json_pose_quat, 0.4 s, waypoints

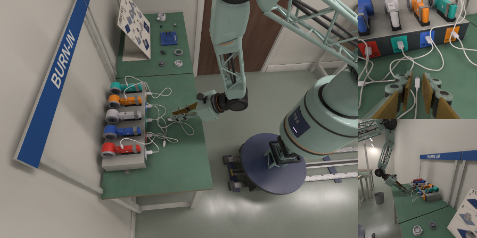R 741 -101 59, 75 -21 -63, -37 -92 -12, 22. Base. Camera 762 433 892, -4 -52 -85, -100 8 -1
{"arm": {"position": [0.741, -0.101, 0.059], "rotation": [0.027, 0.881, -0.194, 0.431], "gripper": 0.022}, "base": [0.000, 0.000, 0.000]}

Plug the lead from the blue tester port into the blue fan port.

{"arm": {"position": [0.754, -0.106, 0.032], "rotation": [0.039, 0.885, -0.171, 0.431], "gripper": 0.020}}
